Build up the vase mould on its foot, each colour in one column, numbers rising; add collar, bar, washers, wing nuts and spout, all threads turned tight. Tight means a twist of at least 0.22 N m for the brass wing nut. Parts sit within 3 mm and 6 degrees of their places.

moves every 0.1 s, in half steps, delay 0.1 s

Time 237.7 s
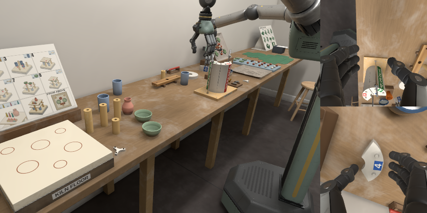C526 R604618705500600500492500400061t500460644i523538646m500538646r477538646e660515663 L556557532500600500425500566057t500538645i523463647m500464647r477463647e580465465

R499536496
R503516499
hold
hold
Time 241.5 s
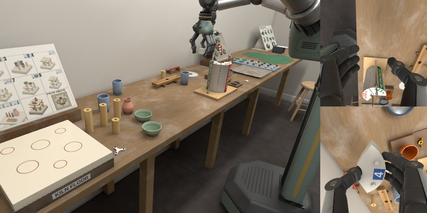C526 R593584683500600499557500418034t500474644i523524646m500526647r477522646e662491662 L555557532500600500425500566057t500538645i523463647m500464647r477463647e580465465

R475466427500436500500
R480466429500438500500
R484468431500440500500
R487468430498440499500
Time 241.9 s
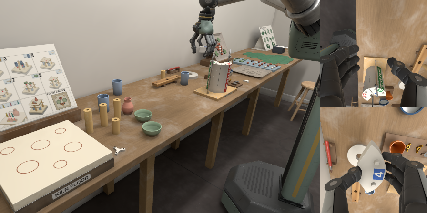C526 R586576666501600499591499459034t500474644i523524646m500526647r477522646e658484657 L555557532500600500425500566057t500538645i523463647m500464647r477463647e580465465

R493468430499438497500
R495466428501436498500e485464471
R502466429500438500500e490462473
R506466428498440499500e494464475
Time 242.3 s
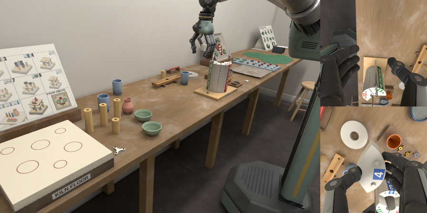C526 R584570650502600500600498506034t500474644i523524646m500526647r477522646e655477652 L555556532500600500425500566057t500538645i523463647m500464647r477463647e580464465

R513468428498438499500
R514466429500438500500
R520468431501440498500
R524468426501436498500
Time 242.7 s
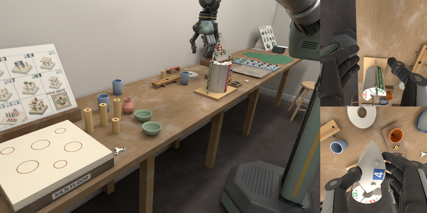C526 R586564637503600501589497545034t500474644i523524646m500526647r477522646e656469647 L555557532500600500425500566057t500538645i523463647m500464647r477463647e580464465

R528470427500438500500
R530472428500438500500
R531476428501436498500
R531490428501438498500
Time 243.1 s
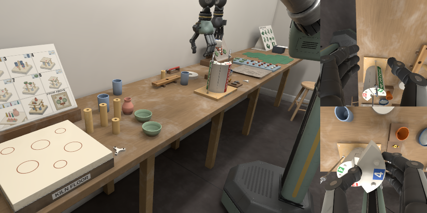C526 R592557619502600503553496585034t500474644i523524646m500526647r477522646e658461643 L555557532500600500425500566057t500538645i523463647m500464647r477463647e580464465

R530504428498438499500e493482476
R527528435498444499500
R523558447500454500500
R517568464500470500500
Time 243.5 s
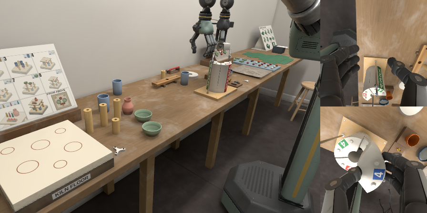C526 R598561604501600505511495599034t500474644i523524646m500526647r477522646e657457638 L555557532500600500425500566057t500538645i523463647m500464647r477463647e580464465

R509552486500488500500
R505530498500496500500
R504510501
hold
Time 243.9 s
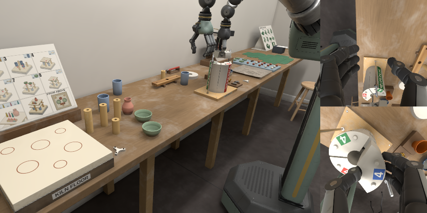C526 R599572601501600505501495600034t500474644i523524646m500526647r477522646e651462637 L555557532500600500425500566057t500538645i523463647m500464647r477463647e580464465

hold
hold
hold
hold
R503500503
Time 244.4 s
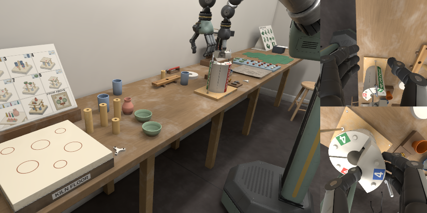C526 R599571601501600505501495600034t500474644i523524646m500526647r477522646e651462637 L555557532500600500425500566057t500538645i523463647m500464647r477463647e580464465

hold
R502498501
hold
hold
R502510501497502501500
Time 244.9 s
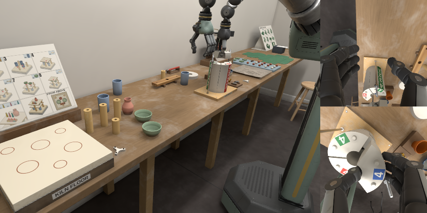C526 R599572602501600505501495600034t500474644i523524646m500526647r477522646e651462637 L555557532500600500425500566057t500538645i523463647m500464647r477463647e580464465

R502526501495504502500
R504542501
R503548499
R501540496
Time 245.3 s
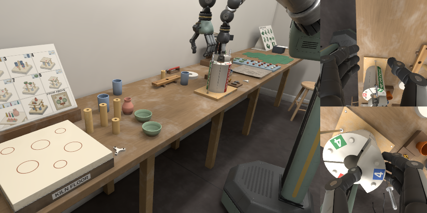C526 R599577602501600503503497600034t500474644i523524646m500526647r477522646e650466639 L555557532500600500425500566057t500538645i523463647m500464647r477463647e580464465

R501528496
R503520497
R503512499
R502506501
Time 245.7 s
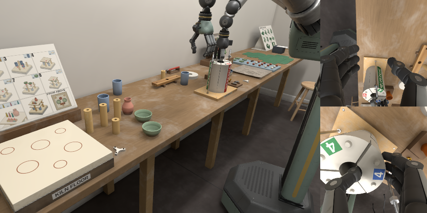C526 R599585601501600503503497600034t500474644i523524646m500526647r477522646e646471639 L555557532500600500425500566057t500538645i523463647m500464647r477463647e580464465

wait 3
R504500499t500508498i500496499m500493498r500497499
Rt500501500i500499500m500499500r500500501
Rt500499500i500501500m500501500r500501500
hold
Rt500499500i500501500m500501500r500501500
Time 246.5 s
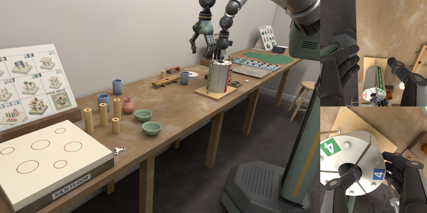C526 R599586601500600503503497600036t500473644i523524647m500527647r477523646e646471639 L555557532500600500425500566057t500538645i523463647m500464647r477463647e580464465

Rt500499500i500501500m500501500r500501500
R502500501t500495500i500505500m500505500r500505500
Rt500490500i500510500m500508500r500510500
Rt500490500i500510500r500511500
hold
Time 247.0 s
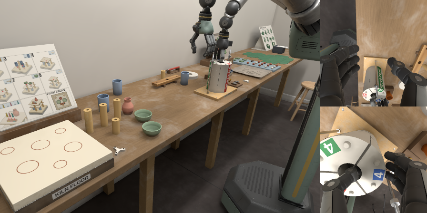C526 R599586601500600503503497600049t500467644i523532647m500534647r477530646e646472639 L555557532500600500425500566057t500538645i523463647m500464647r477463647e580464465

hold
hold
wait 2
R503482499r500502501
R503460499500502500500
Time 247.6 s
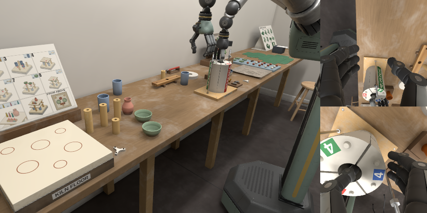C526 R599586601500600503503497600057t500462644i523536647m500536647r477535646e646472639 L555557532500600500425500566057t500538645i523463647m500464647r477463647e580464465

R504432501500508500500r500501500e525460494
R504408501500516500500
R503396499500526500500
R503392499498536499500
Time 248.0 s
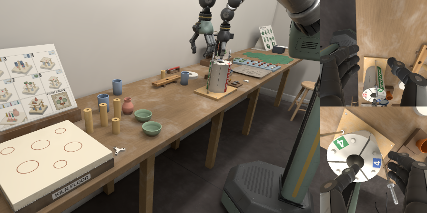C526 R599572601500600503509497600057t500462644i523536647m500536647r477537647e652464639 L555557532500600500425500566057t500538645i523463647m500464647r477463647e580465465

R502396501498546499500
R501406504498550499500
R499428508500552500500
R495452513500554500500e510486495
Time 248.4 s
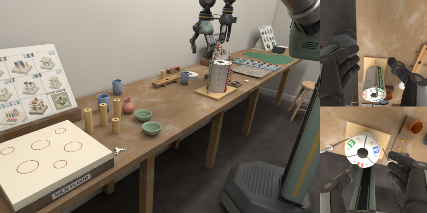C526 R599550601501600502540498592057t500462644i523536647m500536647r477537647e660455639 L555557532500600500425500566057t500538645i523463647m500464647r477463647e580465465

R490478522500554500500e502498501
R485498531500554500500e493512508
R483520536500552500500e486524514
R482532540499552502500e485530518
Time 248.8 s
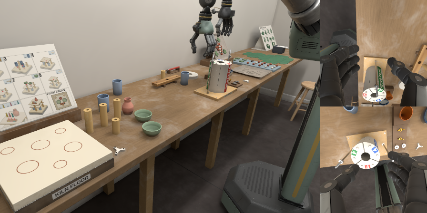C526 R597544605501600501574498568057t500462644i523536647m500536647r477537647e661454639 L555557532500600500425500566057t500538645i523463647m500464647r477463647e580464465

R480546544499552502500
R478554545499552502500
R476566551500554500500
R475572553500554500500
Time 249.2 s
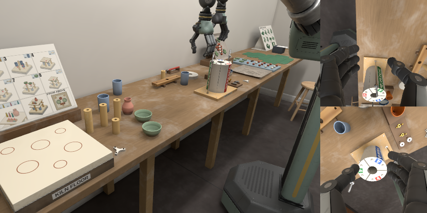C526 R592554615501600500594499533057t500462644i523536647m500536647r477537647e658462644 L555557532500600500425500566057t500538645i523463647m500464647r477463647e580464465

R474580557499554502500
R474582557501552503500
R474582555502552501500
R473582554502552501500
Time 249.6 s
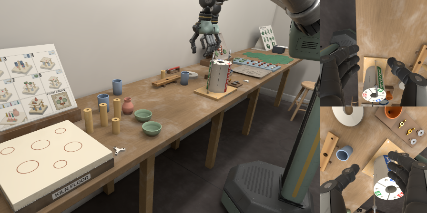C526 R585571627501600500600499493057t500462644i523536647m500536647r477537647e653475648 L555557532500600500425500566057t500538645i523463647m500464647r477463647e580464465

R472582556501552503500e472558501
R472584556501554503500e473562499
R473580554501552503500
R474582557499552502500
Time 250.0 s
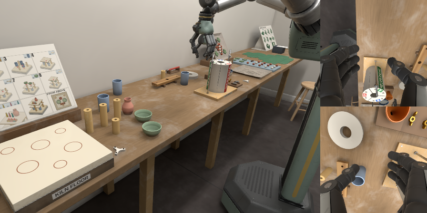C526 R579587638500600500591500458057t500462644i523536647m500536647r477537647e647488649 L555557532500600500425500566057t500538645i523463647m500464647r477463647e580464465

R474580555499552502500
R476576551502550501500
R480556538502536501500
R488534523501522503500
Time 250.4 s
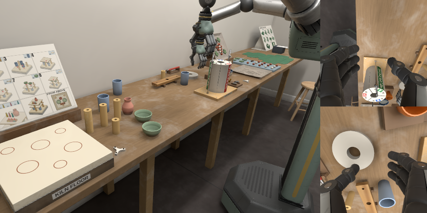C526 R572608651500600500564500423057t500462644i523536647m500536647r477537647e641504647 L555557532500600500425500566057t500538645i523463647m500464647r477463647e580464465

R496514511501512503500
hold
hold
hold
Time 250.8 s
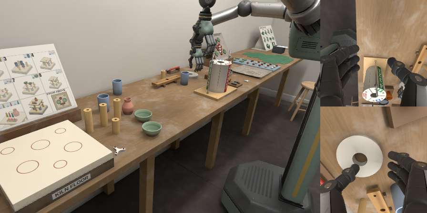C526 R570612655499600500555500416057t500462644i523536647m500536647r477537647e639509645 L555557532500600500425500566057t500538645i523463647m500464647r477463647e580464464

hold
hold
R503498497
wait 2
R504498499
